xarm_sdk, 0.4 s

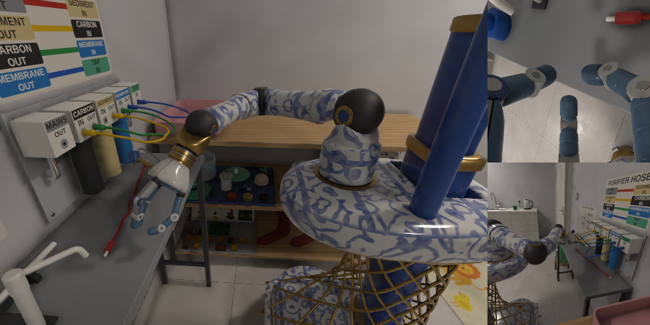R 532 204 864, 41 63 -66, -19 -65 -74, 27, tips 0 -21 147, 19 11 146, -19 11 147. Base. Camera 297 602 1226, 5 -89 -46, -100 -6 1
arm.set_servo_cartesian([531.5, 203.8, 863.6, -131.8, -8.1, -25.5])
arm.set_gripper_position(164)
arm.move_thumb(0.0, -21.5, 146.5)
arm.move_index(19.1, 10.6, 146.2)
arm.move_middle(-18.9, 11.0, 146.6)
base.move(0.0, 0.0, 0.0)

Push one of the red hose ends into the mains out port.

arm.set_servo_cartesian([591.5, 166.3, 830.6, -132.2, -2.2, -11.2])
arm.set_gripper_position(165)
arm.move_thumb(0.0, -21.3, 146.1)
arm.move_index(19.0, 10.8, 146.0)
arm.move_middle(-19.0, 11.1, 146.7)
base.move(0.2, 0.0, 0.0)
